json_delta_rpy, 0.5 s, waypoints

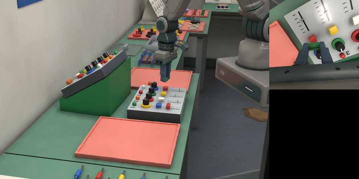R 408 -113 879, 0 -1 -100, 78 63 0, 25. Base. Camera 979 1271 1420, -28 -89 -37, -95 30 0

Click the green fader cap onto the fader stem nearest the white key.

{"arm": {"position": {"x": 0.8, "y": 126.4, "z": -5.0}, "rotation": {"roll": -0.1, "pitch": 0.4, "yaw": 20.7}, "grip": 0.00}, "base": {"forward": -0.2, "left": 0.0, "turn_left": 0.0}}
